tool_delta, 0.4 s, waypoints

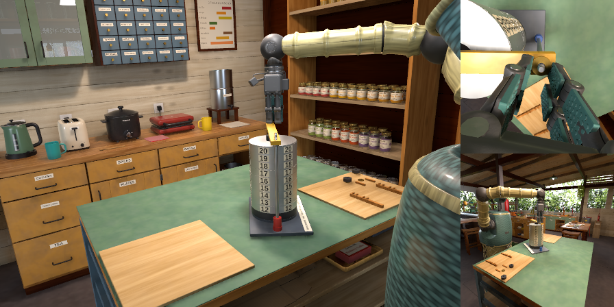R 142 210 1165, -1 100 0, 32 0 95, 23. Camera 529, -2 27 96, 100 6 0

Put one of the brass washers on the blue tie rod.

R500500504500500500494
